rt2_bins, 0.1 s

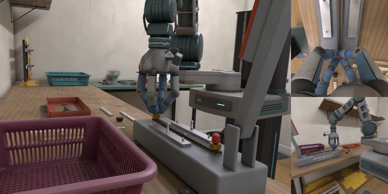R 482 125 101, 0 0 -100, 59 -81 0, 8, tips 0 -13 157, 14 0 157, 0 14 157, -14 0 157. Camera 871 663 230, -54 -83 -15, -84 54 3

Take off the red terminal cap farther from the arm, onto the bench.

0 128 128 131 128 128 128 255 128 129 128 127 128 127 128 126 127 130 128 127
